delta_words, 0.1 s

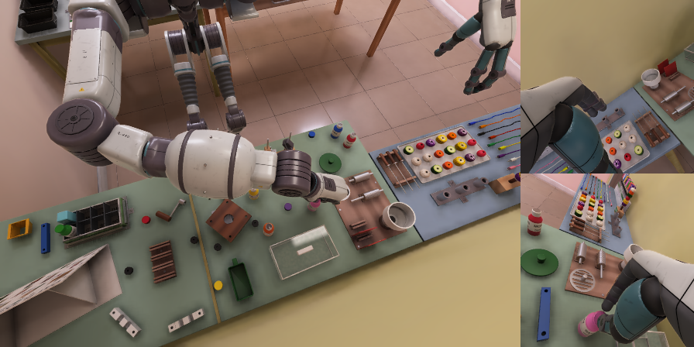R 183 669 231, 0 100 1, 100 0 0, 0, tips 22 43 152, 24 71 154, 9 55 86. L 526 444 519, 0 100 0, -27 0 96, 119, tips 22 14 152, 30 -130 154, 6 -130 154. Base. Camera 767, 0 91 42, 100 0 0

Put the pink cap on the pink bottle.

R left 1 up 3 away 1 tipaway 0 open 16t500489501i498512501m500502503 L left 1 up 1 away 1 tipaway 0 B500500500
